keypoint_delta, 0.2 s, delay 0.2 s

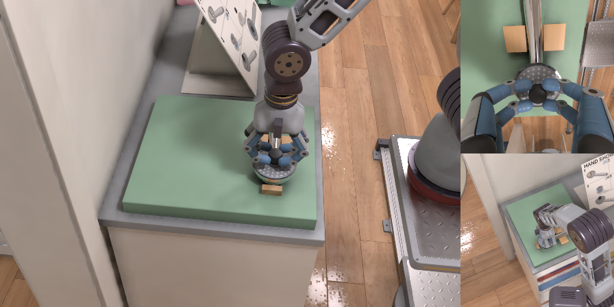R 100 701 684, 1 100 0, 99 -1 -12, 14, tips 18 -15 130, 18 15 130, -18 15 131, -18 -15 130. Camera 785, 1 71 70, 100 -2 0

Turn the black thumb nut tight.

R500500500511500500490500500t500505500i500495500m500495500r500505500
